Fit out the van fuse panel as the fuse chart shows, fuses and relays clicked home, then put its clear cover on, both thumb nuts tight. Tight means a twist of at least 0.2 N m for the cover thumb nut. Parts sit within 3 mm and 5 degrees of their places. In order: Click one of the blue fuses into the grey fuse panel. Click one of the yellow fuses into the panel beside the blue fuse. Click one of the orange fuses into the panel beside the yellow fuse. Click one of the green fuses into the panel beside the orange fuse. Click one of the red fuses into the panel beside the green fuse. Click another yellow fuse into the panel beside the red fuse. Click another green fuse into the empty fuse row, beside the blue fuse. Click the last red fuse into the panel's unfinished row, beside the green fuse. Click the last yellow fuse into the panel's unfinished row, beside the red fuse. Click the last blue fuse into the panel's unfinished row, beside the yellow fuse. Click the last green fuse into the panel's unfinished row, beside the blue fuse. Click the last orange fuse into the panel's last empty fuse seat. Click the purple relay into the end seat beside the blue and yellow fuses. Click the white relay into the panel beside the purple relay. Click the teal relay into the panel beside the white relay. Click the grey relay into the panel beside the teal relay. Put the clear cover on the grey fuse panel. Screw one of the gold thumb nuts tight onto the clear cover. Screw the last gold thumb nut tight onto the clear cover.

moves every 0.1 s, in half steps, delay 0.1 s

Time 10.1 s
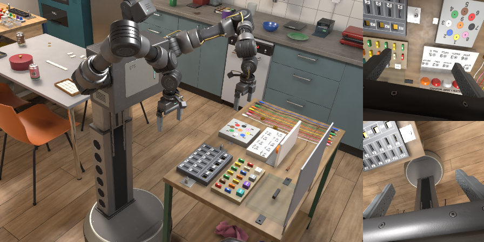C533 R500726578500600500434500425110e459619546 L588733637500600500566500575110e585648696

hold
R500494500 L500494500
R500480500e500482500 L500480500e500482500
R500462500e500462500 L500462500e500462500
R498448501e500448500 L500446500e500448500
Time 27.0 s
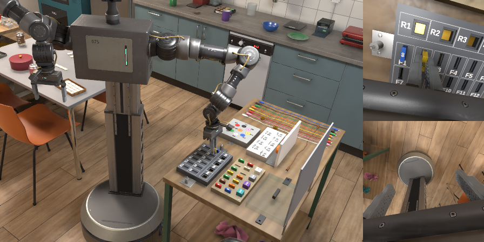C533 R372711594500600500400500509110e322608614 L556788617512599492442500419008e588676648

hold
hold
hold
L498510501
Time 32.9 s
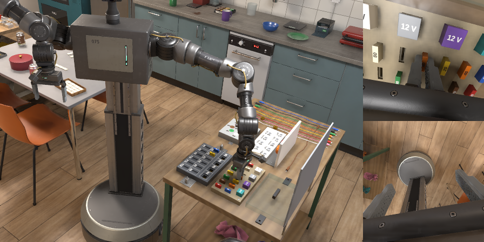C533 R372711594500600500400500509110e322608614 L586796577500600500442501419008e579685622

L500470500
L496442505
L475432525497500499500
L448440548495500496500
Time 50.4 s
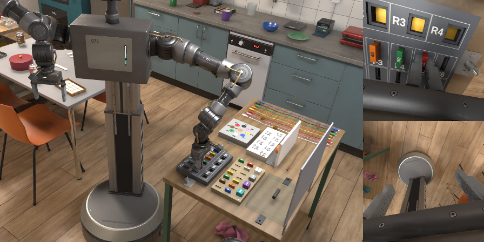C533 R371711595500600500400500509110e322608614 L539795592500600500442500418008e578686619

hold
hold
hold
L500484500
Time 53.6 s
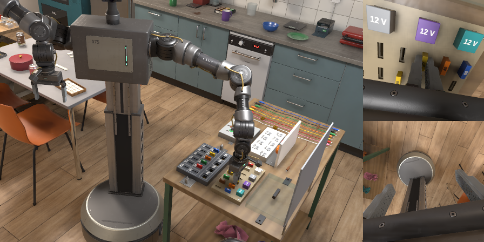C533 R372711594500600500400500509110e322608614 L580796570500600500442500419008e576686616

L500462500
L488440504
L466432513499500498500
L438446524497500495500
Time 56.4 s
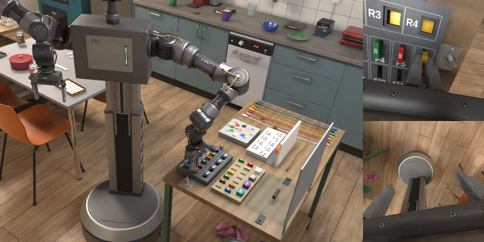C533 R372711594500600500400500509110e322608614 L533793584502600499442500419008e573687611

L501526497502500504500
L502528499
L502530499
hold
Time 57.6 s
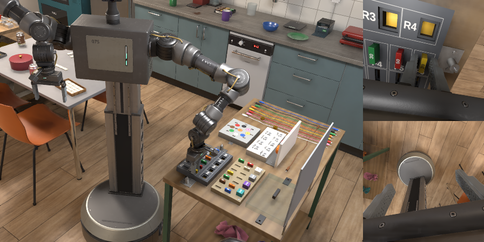C533 R372711594500600500400500509110e322608614 L533796584500600500442500419022e573688611

L502470504
L514448506
R500500500 L548450518
L584470530
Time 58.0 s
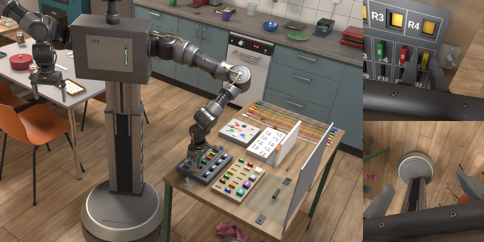C533 R372711594500600500400500509110e322608614 L536788585500600500442500419022e576684616

L608488542
L615496543
L614500544
L615500543
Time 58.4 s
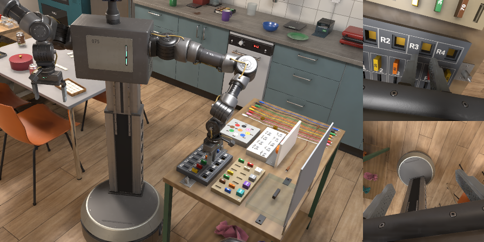C533 R372711594500600500400500509110e322608614 L557787594500600500442500419022e584679633

L613500542
L613500542
L611502543
L608504542
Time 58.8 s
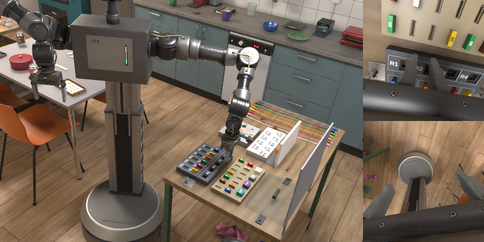C533 R372711594500600500400500509110e322608614 L579787602500600500442500419022e587675646

L588516535
L562526524
L530524509
L510512502
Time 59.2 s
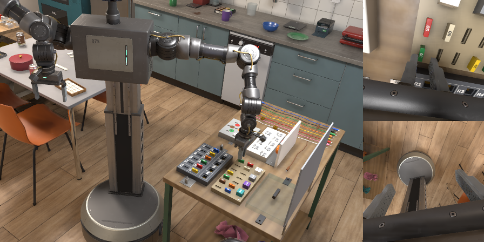C533 R372711594500600500400500509110e322608614 L592790607500600500442500419022e588674649

L500502500
hold
hold
hold
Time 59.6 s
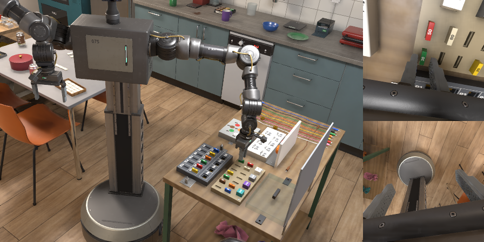C533 R372711594500600500400500509110e322608614 L592791608500600500442500419022e588675648

L498514501
L498526501
L498530501
L498524501
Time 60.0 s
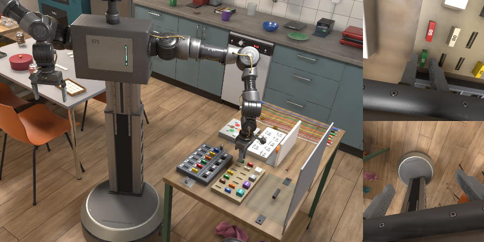C533 R372711594500600500400500509110e322608614 L592794608500600500442500419022e587676646

hold
L501504502
hold
L500500500500500500478
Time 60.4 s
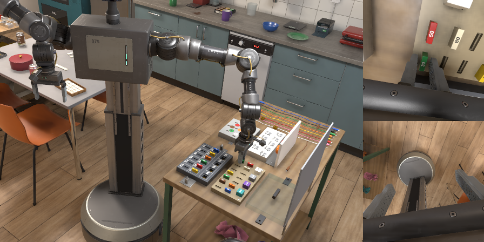C533 R372711594500600500400500509110e322608614 L592796608500600500442500419022e587677645

hold
hold
hold
hold
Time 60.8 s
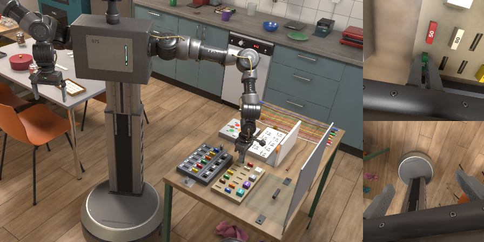C533 R372711594500600500400500509110e322608614 L592796608500600500442500419008e587677645

hold
L500494500
L500468500
L495440503
Re501500502 L470432520499500498500e508474563
L440442541498500496500e506480571
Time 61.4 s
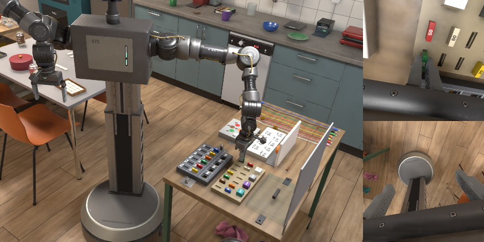C533 R372711594500600500400500509110e322608614 L592789608500600500442500419008e588673652

L412466555495500494500
L400484564494500492500
L395498567493500490500
L396500564493500490500
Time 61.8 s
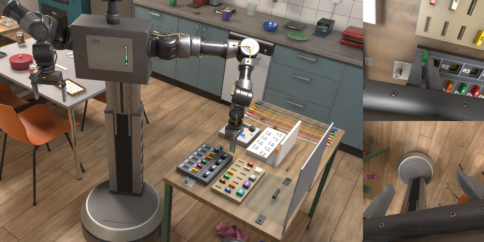C533 R372711594500600500400500509110e322608614 L575783618505600496442500419008e589670662

L396502564494500492500
L401506561495500494500
L421522548
L451538531499500498500
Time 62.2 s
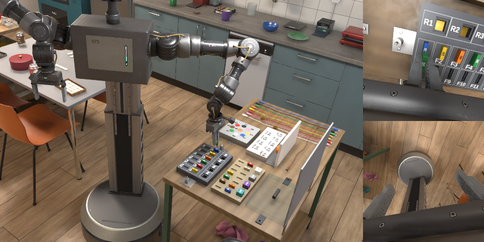C533 R372711594500600500400500509110e322608614 L558783629511599492442500419008e589671661

L478532514
L492516506
hold
hold
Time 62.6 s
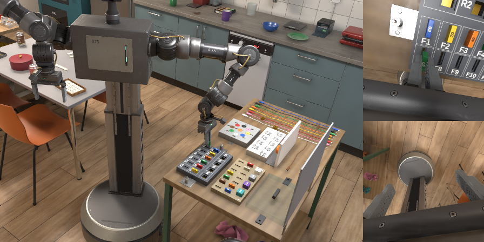C533 R372711594500600500400500509110e322608614 L551789633512599492442500419008e588675653

hold
hold
L501512497500498500500
L501524497498496501500
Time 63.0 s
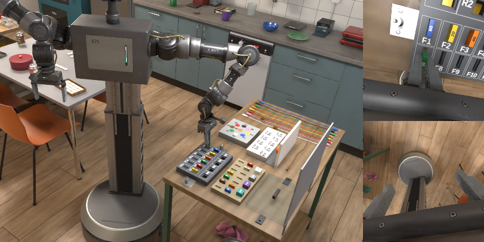C533 R372711594500600500400500509110e322608614 L551789633512599492442500419008e588675653

L499522498501496502500
L498510501503498505500
L499506498510500515500
L501510497514500522500
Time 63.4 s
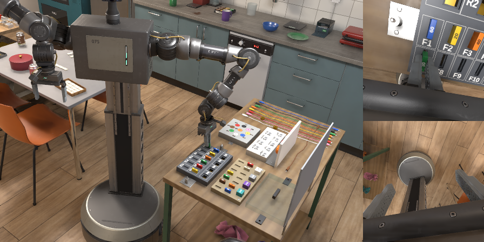C533 R372711594500600500400500509110e322608614 L551792633510599494444500417008e588676651

L503518496512500519500
L503526496
L501528497
L501534497
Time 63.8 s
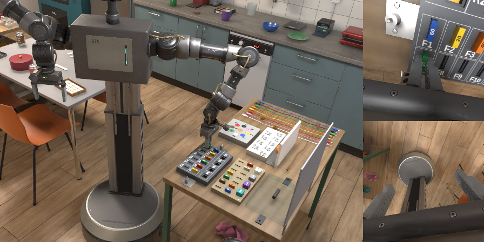C533 R372711594500600500400500509110e322608614 L551794633500600500443500418008e588675651

hold
hold
hold
hold
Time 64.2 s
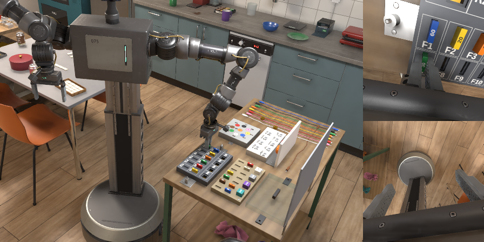C533 R371711594500600500400500509110e322608614 L551795633501600500443500418008e588676650

hold
L501514497
L501506497501500502514
hold
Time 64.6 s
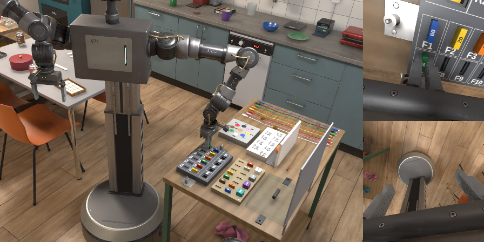C533 R371711594500600500400500509110e322608614 L551795633500600500443500418008e588676650

L501504497
hold
L500496500
L502474499
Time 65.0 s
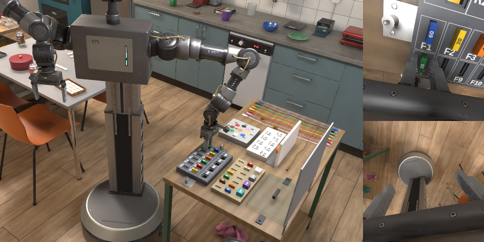C533 R372711594500600500400500509110e322608614 L551796632500600500443500418022e588676650

L509450495500502500500
L537450476
L570466457e504474529
L591484441
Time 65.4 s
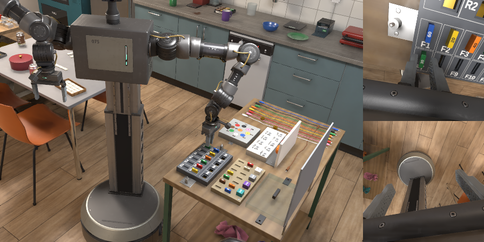C533 R372711594500600500400500509110e322608614 L556788629500600500442500418022e588672657

L597496440
L597502435
L599500434
L598498437
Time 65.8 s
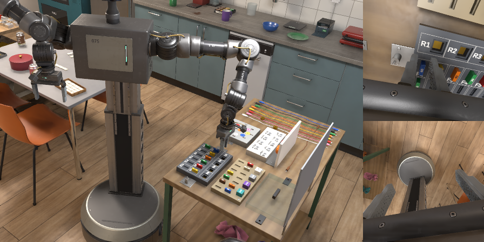C533 R372711594500600500400500509110e322608614 L575787618499600500442500418022e588671656

L597498440
L594502439
L593504440
L576518451
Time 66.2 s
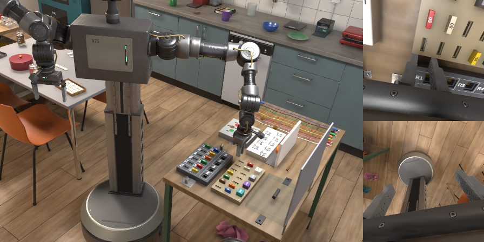C533 R372711594500600500400500509110e322608614 L591787608499600500442500418022e588673650

L552528466
L526524484
hold
hold
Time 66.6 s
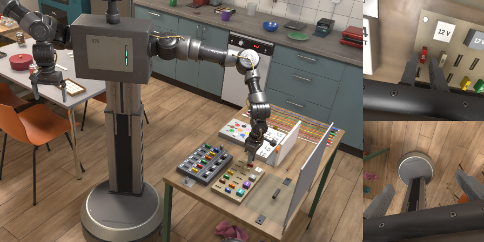C533 R372711594500600500400500509110e322608614 L603791600499600500442500418022e586678642

hold
hold
L499514498
L499526498
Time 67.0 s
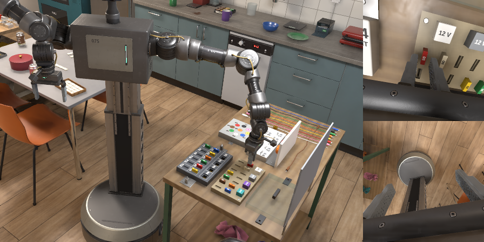C533 R372711594500600500400500509110e322608614 L603791601500600500442500418022e586678642

L498530501
L499524503499500498500
hold
L500504500
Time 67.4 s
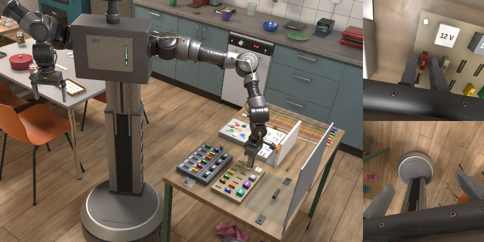C533 R372711594500600500400500509110e322608614 L602796600500600500442500418022e586680639

hold
L499500498500500500478
hold
hold
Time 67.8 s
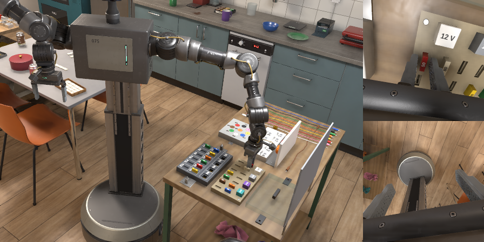C533 R372711594500600500400500509110e322608614 L602796600500600500442500418018e586680639

hold
L500496500
L501474502
L496450502
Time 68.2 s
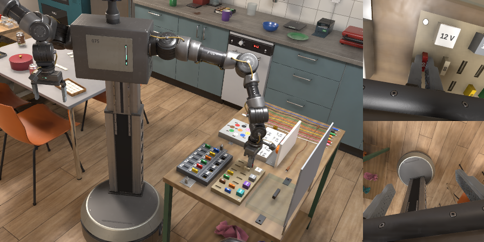C533 R372711594500600500400500509110e322608614 L602795600501600500442500418008e586679640

L475434513
L449436523
L426458535496500497500
L409482541495500496500
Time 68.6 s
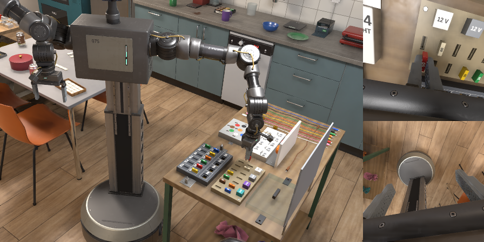C533 R372711594500600500400500509110e322608614 L596784603501600499442500418008e588674647

L399498544495500494500e503488539
L399500544496500493500e501494529
L399500544495500494500e499498519
L399500544495500494500e500500504
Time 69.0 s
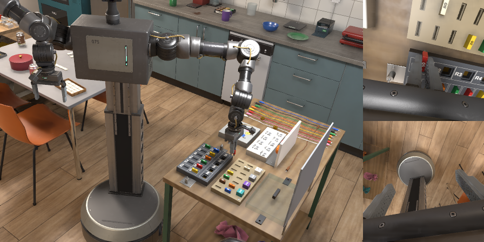C533 R372711594500600500400500509110e322608614 L578783611506600496442500418008e588671655

L397502545495500494500e498508492
L397502545495502494500
L399502544496500493500
L402508542498500496500
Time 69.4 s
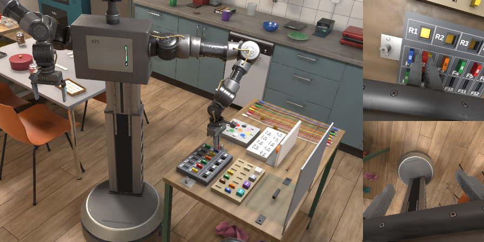C533 R372711594500600500400500509110e322608614 L556783620511599492442500418008e588673652

L428524531499500498500
L457538521
L484532508
L495516503
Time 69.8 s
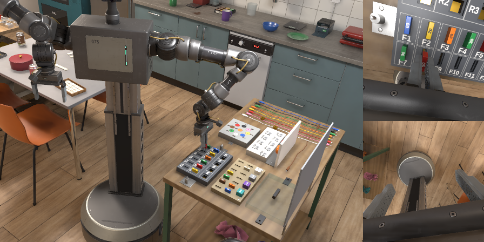C533 R372711594500600500400500509110e322608614 L545789625512599491442500418008e587680643

hold
hold
hold
L499510498
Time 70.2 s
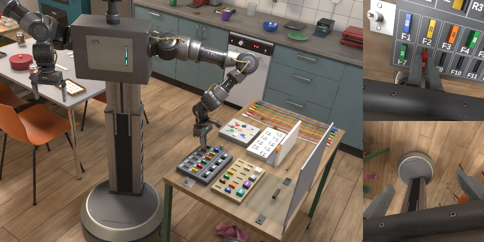C533 R372711594500600500400500509110e322608614 L545789625512599491442500418008e586680643

L501518497501502502500
L500518500502502504500
L498508501505500506500
L498506501512500514500
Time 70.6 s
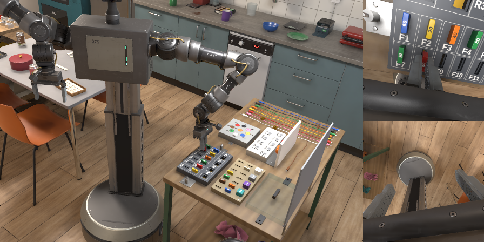C533 R372711594500600500400500509110e322608614 L545792625510599493442500419008e586681642

L503510496516500521500
L503518496511500517500
L503524496
L501526497
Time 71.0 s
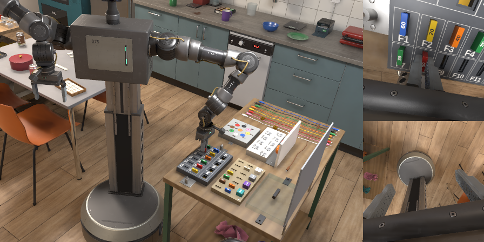C533 R372711594500600500400500509110e322608614 L546794624500600500442500419008e587680643

L501530497
L501532497
hold
hold
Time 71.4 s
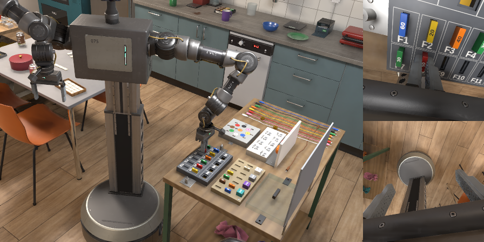C533 R371711595500600500400500509110e322608614 L546795624501600500442500419008e586680643

L500522500501500502500
hold
hold
L501512497
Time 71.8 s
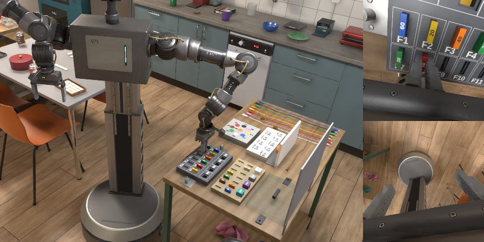C533 R371711595500600500400500509110e322608614 L546795624501600500442500419008e586680642

L501506497501500502514
L501504497
L500502500
hold
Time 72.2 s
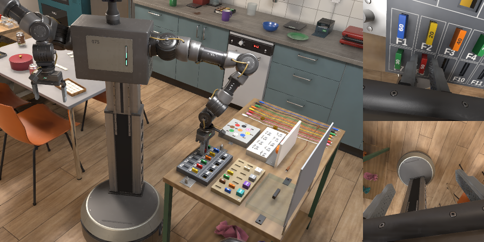C533 R372711594500600500400500509110e322608614 L546796624500600500442500419022e586681642

L498494501
L499472498
L508450489
L530452462
